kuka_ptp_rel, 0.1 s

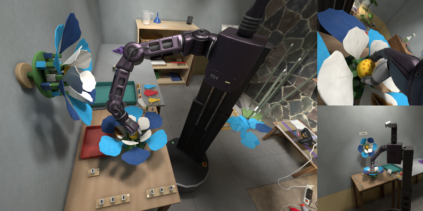R joints 77 49 -127 69 -31 52 59, 425 -260 141, 0 0 -100, -27 96 -1, 47, tips 12 11 105, 20 70 105, 5 70 105, -9 36 47, -18 35 43. Torso joints 845. Base. Camera 742 70 809, -61 -37 -70, -60 80 10

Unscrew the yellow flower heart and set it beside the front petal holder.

PTP_REL {A1 -0.23, A2 -3.56, A3 -0.23, A4 -3.61, A5 -3.43, A6 5.97, A7 -6.80}
GRIP(32.6)
SET_thumb({thumb_x 0.1, thumb_y -4.2, thumb_z 1.0})
SET_index({index_x -0.7, index_y 3.1, index_z 1.0})
SET_middle({middle_x 0.2, middle_y 2.1, middle_z 1.0})
